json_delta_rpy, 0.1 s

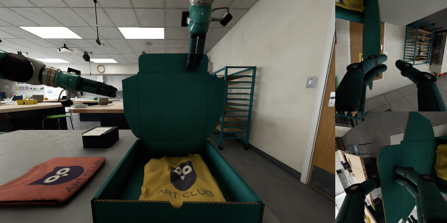R 602 -110 361, 71 -5 -70, -70 5 -71, 16, tips 0 -18 146, 12 15 147, -12 15 147. L 634 184 254, 42 -87 -26, 90 44 0, 16, tips 0 17 146, 12 -16 146, -12 -16 146. Base. Head -3 8. Camera 197 -5 240, 99 -5 -14, -5 -100 0

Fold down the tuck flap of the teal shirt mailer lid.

{"right": {"position": {"x": -2.0, "y": 0.1, "z": -0.9}, "rotation": {"roll": -0.4, "pitch": -2.7, "yaw": 0.0}, "grip": 0.12}}
